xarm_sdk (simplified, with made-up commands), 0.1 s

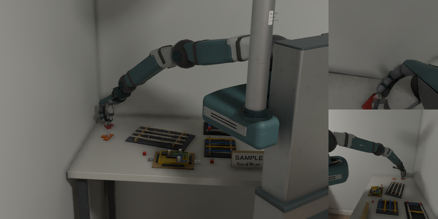R 815 190 29, 8 2 -100, 97 22 9, 16, tips 15 31 125, 21 62 126, 4 63 125. Camera -823 923 768, 79 -50 -36, -53 -85 0
arm.set_servo_cartesian([815.2, 189.9, 29.1, 175.1, 0.0, 102.9])
arm.set_gripper_position(144)
arm.move_thumb(14.8, 31.2, 124.5)
arm.move_index(20.7, 62.3, 125.8)
arm.move_middle(3.9, 62.6, 125.3)

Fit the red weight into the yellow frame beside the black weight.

arm.set_servo_cartesian([816.7, 190.4, 23.0, 174.8, -0.1, 103.0])
arm.set_gripper_position(85)
arm.move_thumb(14.8, 37.2, 124.5)
arm.move_index(20.7, 56.3, 125.8)
arm.move_middle(3.9, 57.6, 125.3)
